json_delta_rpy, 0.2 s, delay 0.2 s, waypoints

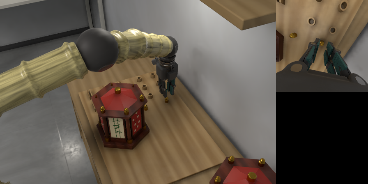R 954 -164 81, 0 0 -100, 98 -17 0, 24. Base. Camera 274 -974 974, 41 64 -65, 81 -58 -5

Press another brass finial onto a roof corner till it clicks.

{"arm": {"position": {"x": -0.3, "y": -0.2, "z": -19.4}, "rotation": {"roll": -0.2, "pitch": 0.5, "yaw": -0.5}, "grip": 0.19}, "base": {"forward": 0.3, "left": 0.0, "turn_left": 0.0}}
